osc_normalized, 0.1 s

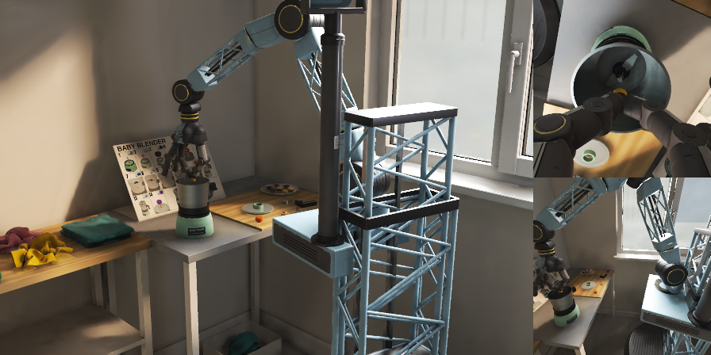R 603 292 224, 0 -1 -100, 87 50 0, 0, tips 0 -9 175, 30 94 176, 0 8 177, -30 95 176. Base. Camera -1301 1128 776, 83 -49 -27, -51 -86 0

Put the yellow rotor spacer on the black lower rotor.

[-0.003, -0.003, -0.019, 0.000, 0.000, 0.000, 1.00, 0.000, 0.000, 0.000, 0.000, 0.000, 0.000, 0.000, 0.000, 0.000, 0.000, 0.000, 0.000, 0.000, 0.000, 0.000]
